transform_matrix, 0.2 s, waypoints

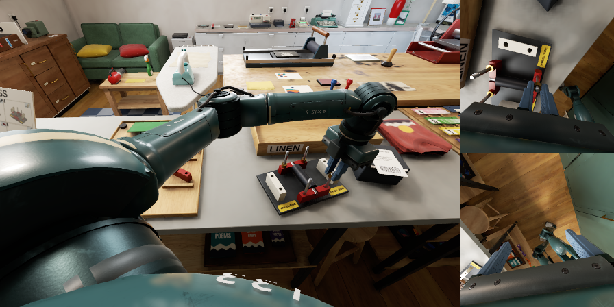R 318 -362 1094, -1 0 -100, -85 -53 1, 110. L 537 79 942, -1 1 -100, -49 -87 0, 15. Base. Head 41 42. Camera 92 55 1329, 56 49 -67, 66 -75 0
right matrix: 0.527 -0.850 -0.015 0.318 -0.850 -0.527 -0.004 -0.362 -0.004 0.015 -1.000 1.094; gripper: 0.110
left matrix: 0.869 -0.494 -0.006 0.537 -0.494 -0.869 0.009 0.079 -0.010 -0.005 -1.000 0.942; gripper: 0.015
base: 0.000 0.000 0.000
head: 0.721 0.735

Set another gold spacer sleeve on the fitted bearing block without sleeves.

right matrix: 0.527 -0.850 -0.015 0.319 -0.850 -0.527 -0.004 -0.362 -0.004 0.015 -1.000 1.093
left matrix: 0.869 -0.495 -0.007 0.537 -0.495 -0.869 0.010 0.079 -0.011 -0.005 -1.000 0.918; gripper: 0.009
